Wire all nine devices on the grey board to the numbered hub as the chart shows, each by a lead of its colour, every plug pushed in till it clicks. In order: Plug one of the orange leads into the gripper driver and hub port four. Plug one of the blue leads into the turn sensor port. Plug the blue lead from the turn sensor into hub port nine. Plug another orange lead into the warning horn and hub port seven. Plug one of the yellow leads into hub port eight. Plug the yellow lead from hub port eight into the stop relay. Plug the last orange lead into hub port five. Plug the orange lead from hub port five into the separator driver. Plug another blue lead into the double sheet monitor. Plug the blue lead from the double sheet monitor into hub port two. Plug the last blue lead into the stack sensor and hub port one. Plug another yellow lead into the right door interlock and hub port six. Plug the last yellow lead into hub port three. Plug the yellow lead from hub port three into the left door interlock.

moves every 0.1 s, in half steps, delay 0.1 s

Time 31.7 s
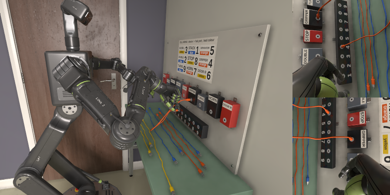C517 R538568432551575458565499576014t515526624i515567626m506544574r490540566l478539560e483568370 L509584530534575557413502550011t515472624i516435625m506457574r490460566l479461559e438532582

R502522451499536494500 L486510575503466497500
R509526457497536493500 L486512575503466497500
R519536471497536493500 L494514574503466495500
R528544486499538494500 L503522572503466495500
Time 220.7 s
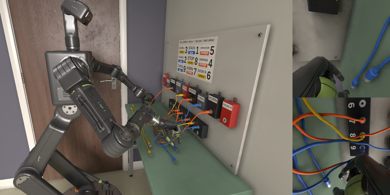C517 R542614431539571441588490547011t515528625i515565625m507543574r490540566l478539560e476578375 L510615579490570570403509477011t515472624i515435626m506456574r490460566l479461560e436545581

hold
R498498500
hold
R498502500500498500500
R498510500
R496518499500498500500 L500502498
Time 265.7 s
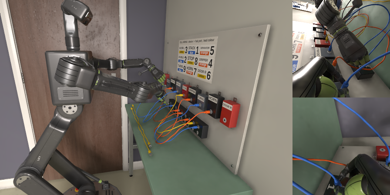C517 R542599543566574513481499598002t514533624i516557625m507544566r490542558l479540553e493551441 L537569563560579512480500598002t515467625i516443626m507456565r490458558l478459553e430533586

R508494500500502502500 L509494498
R502494498 L506494499501500504500
R505494497t501509498i501493498 L506496501500500508500t500490497m500500501r500500501l501500501
Rt501510498i501491498m500500499 L506496499498500508500t500489497i502509497l501500500
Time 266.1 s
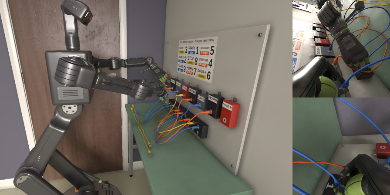C517 R543598544566574512482499598002t515533624i517557625m507544566r490542558l479540553e493549444 L538568563556582511481500598002t515467625i516443626m507456565r490458558l478459553e435532584

Rt501511497i501490497r500501499l500501499 Lt500488497i502511497m500499499r500499499
Rt501512497i501488496m500501498r500501498 Lt500487496i502512496m500499498r500499498l500499498
Rt501514496i502487495 Lt500486495i502514495r500499498
Ri502486495 Lt500485495i502515495m500500498
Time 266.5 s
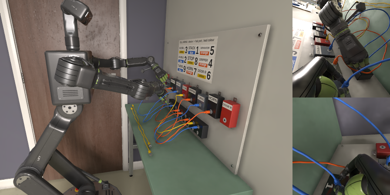C517 R543598544566574512482499598002t515534625i516557626m507545564r490543557l478541552e492549444 L539568563553584510481500598002t515466625i516443626m507455564r490457557l478459552e437531583

R501496494t501515495m500500499l500500499 Lr500500499
hold
R503494495
R504494493
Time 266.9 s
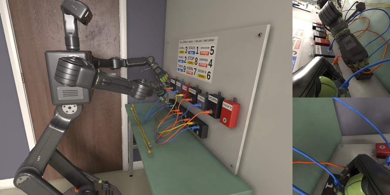C517 R543598544566574512482499598002t515534625i516557626m507545563r490543556l478541551e492549444 L539568563553584510481500598002t515466625i516443626m507455563r490457556l478458551e437531583

hold
hold
R503496495
Rt502516495i503485494 Lt500483495i502516494
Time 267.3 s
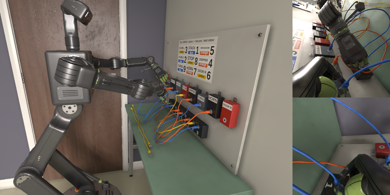C517 R543597544566575512482499598002t515534624i516557626m507545563r490543556l478541551e493549444 L539568563553584510481500598002t515466625i516443626m507455563r490457556l478458551e437531583

R505494495t503524491i504477490l500500501 L505498497t502475490i504524489
R510494494t503528488i505474487 L509498498t502471488i505528486
R518494494i504473487 L516496500
R526494493 L522496503
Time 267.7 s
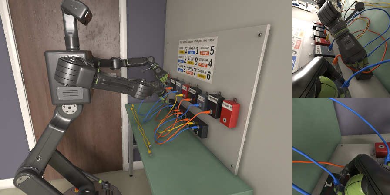C517 R544597544566575512482499598001t515535624i517556625m507545563r490543556l478541551e493549444 L539568563553584510481500598001t515466625i517444626m507455563r490457556l478458551e438531583

R526496493l501500499 L522498503i504523489
R526498493 L516504501t504484493i503516492
Lt502504501i499496501m500501507r500502505l501502505
Lt502497499i500502499m500501510r500502509l501502507
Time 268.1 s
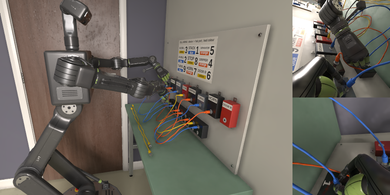C517 R546597544566574513482499598000t517535624i517556625m507545563r490543556l478541551e492548446 L542567564554584510481500598000t514459623i517450624m507455563r490457556l478459551e442531581

L504506501m500501507r500501506
Ll500500502
Lm500500499r500500499
R511506488t503519491i504481490 Ll500500499
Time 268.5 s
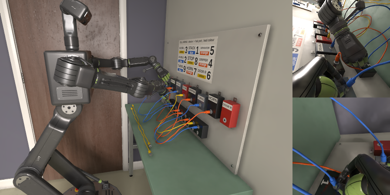C517 R547596544566574513482499598000t515542622i517550624m507545563r490543556l478541551e492547446 L543567564554584510481500598000t515459623i517448624m507457571r490459563l479460558e442531580

Rt503517493i503484492
Rt501501500i500499499m499499511r500497509l501498509
Rt501502500m499499509r500498508l501498507
R502504492i500497499r500499505 L502502498
R493504496m500500501 L498500498t501497500
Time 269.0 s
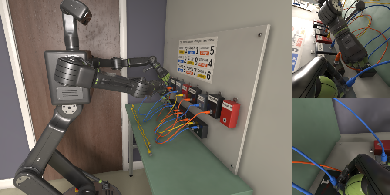C517 R547596544567573513482499598000t515541623i517552624m506544571r490540563l479539557e492547446 L543567564554584510481500598000t515459623i517448624m507457571r490459563l478461557e442531581

R493504496t501500500i500499500 Lt500499500i500501500
Rt501494501i499506501m500500501r500500501l500500501 Lt500501500i500499500
Rt501489501i498512501m500500502r500500502l500500502 Lt500503500i500497500
Rt502489501i499512501 Lt500505500i500495500
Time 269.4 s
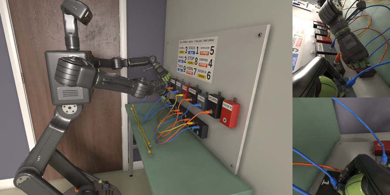C517 R547596544566574512482500598000t513539623i516554624m506544572r490541563l479539558e492548446 L543567564554584510481500598000t515460623i517448625m507457571r490459563l478461557e441531581

R497500495t502491501r500500502l500500502 Lt500511501i499490501m500500501r500500502l500500501
Rt501496500m500500501 Lt500514501i499490500m500500502r500500503l500500502
Rt500499500 Lt500514501i499493500r500500503
L498498498t499511501i499496500m500500502r500500503
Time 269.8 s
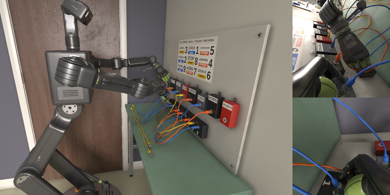C517 R546597544566574512483500598012t516528624i516565625m506544574r490541566l478539560e492548446 L543567564554584510481500598006t515469623i516439625m507457572r490460564l478461558e441531581

Rl501500500 Lr500500503l501500501
Lm500500502
R499496496500500500500 Lt499501500
Lt499500500
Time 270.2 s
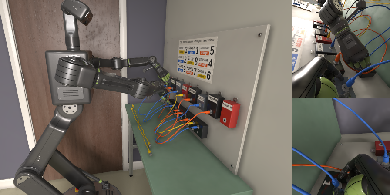C517 R546597544566574512483499598012t515528624i516565625m506544574r490541566l479539560e492548446 L543567564554584510481500598017t515478624i515435625m507457574r490460567l479461559e441531581

Rl500500499 Lt499499500
Lt499498500r500500499
Lt499497500
Lt499496500
Lr500500499
Lt498497500
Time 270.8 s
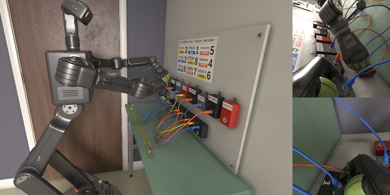C517 R546597544566574512483500598012t515528624i516565625m506544574r490541566l479539559e492548446 L543567564554584510481500598015t516476624i515435625m507457575r490460567l479461559e441531581

L497500497t498497500
L493504496500498498500
L487508495501496496500r500500499
L483510494501496496500t500499500
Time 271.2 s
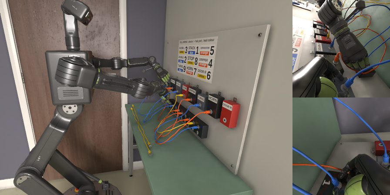C517 R547597544566574512483500598012t515528624i516565625m506544574r490541566l479539559e492548446 L542568564554583511480500598011t514472624i515435625m507457575r490460566l479461559e440531582

L482508496501496496500t501499500
L487506495t501500500
L491502496500498498500
hold
